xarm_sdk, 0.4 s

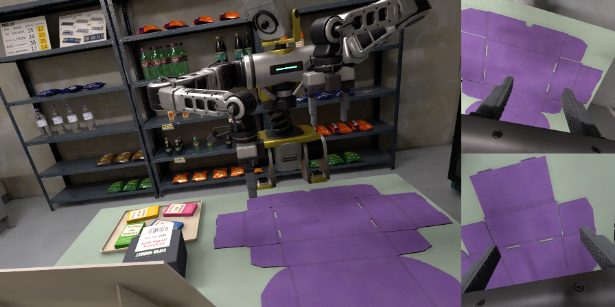R 465 -189 118, 0 0 -100, -100 4 0, 110. L 433 33 252, 0 0 -100, 2 100 0, 66. Base. Camera 1125 -210 457, -93 -3 -35, 2 99 -15
right.set_servo_cartesian([464.7, -188.8, 118.3, 179.8, 0.1, -92.3])
right.set_gripper_position(850)
left.set_servo_cartesian([433.0, 32.7, 252.3, 180.0, 0.0, 179.0])
left.set_gripper_position(512)
base.move(0.0, 0.0, 0.0)

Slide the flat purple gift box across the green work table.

right.set_servo_cartesian([464.7, -188.8, 118.0, 179.8, 0.1, -92.3])
left.set_servo_cartesian([456.0, 83.3, 158.4, 180.0, 0.0, 178.5])
